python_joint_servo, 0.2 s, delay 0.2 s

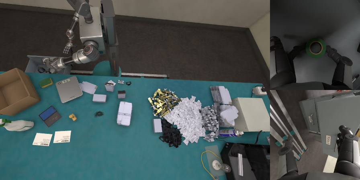R joints 26 58 -70 103 121 -16 -81, 458 -206 499, 34 79 -50, 20 46 87, 126, tips 0 -75 145, 23 74 147, 0 74 147, -23 74 147. L joints 67 -2 -115 43 -129 63 21, 660 104 473, 44 37 -82, 65 -76 1, 53, tips 0 39 144, 23 -97 134, 0 -32 145, -23 -98 133. Torso joints 518. Base. Camera -76 934 1855, -17 -33 -93, -97 20 11
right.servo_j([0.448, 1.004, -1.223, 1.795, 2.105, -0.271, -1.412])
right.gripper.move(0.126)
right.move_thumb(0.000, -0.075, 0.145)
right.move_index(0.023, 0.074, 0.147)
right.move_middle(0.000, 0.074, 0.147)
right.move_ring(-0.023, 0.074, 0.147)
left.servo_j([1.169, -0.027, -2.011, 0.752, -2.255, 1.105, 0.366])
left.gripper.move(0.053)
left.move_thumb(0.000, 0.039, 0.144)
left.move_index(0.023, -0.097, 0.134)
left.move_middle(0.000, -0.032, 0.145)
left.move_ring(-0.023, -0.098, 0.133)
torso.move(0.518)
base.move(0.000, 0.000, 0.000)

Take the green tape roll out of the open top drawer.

right.servo_j([0.449, 1.004, -1.224, 1.794, 2.105, -0.273, -1.410])
left.servo_j([1.170, -0.027, -2.010, 0.753, -2.249, 1.110, 0.361])
left.gripper.move(0.035)
left.move_thumb(0.000, 0.017, 0.140)
left.move_index(0.023, -0.090, 0.139)
left.move_middle(0.000, -0.010, 0.140)
left.move_ring(-0.023, -0.090, 0.139)
